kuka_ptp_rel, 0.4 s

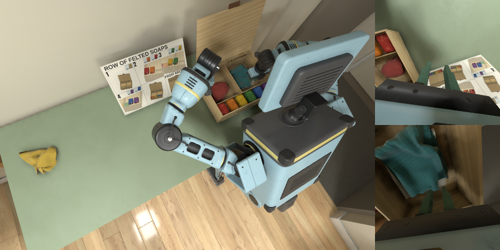R joints 133 39 -99 118 97 -90 84, 437 -168 888, -2 -11 -99, -11 -99 11, 22. L joints 151 48 -89 107 -68 115 33, 441 270 1080, -2 17 -98, 48 87 14, 32. Torso joints 341. Base. Camera 131 556 1868, 22 -23 -95, -46 -88 10

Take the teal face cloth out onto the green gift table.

R: PTP_REL {A1 -2.44, A2 0.92, A3 -0.50, A4 0.96, A5 -2.51, A6 2.51, A7 -2.29}
R: GRIP(25.5)
